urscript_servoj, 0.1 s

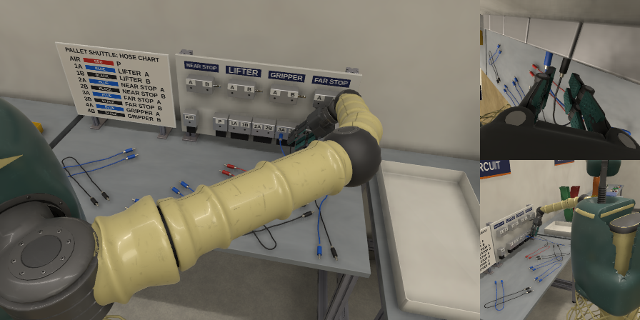R joints 93 27 63 54 -33 -74 -14, 933 -150 917, -22 58 -79, 34 -71 -61, 28. Torso joints 689. Base. Camera 3 -553 1665, 62 43 -65, 59 -81 3
servoj([1.6201, 0.4769, 1.1058, 0.9428, -0.5698, -1.2888, -0.2372])
rq_move(192)
set_torso([0.689])
set_base([0.000, 0.000, 0.0000])

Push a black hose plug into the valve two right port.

servoj([1.6587, 0.5376, 1.0911, 1.0249, -0.5726, -1.2815, -0.2260])
set_base([0.000, 0.000, 0.0002])
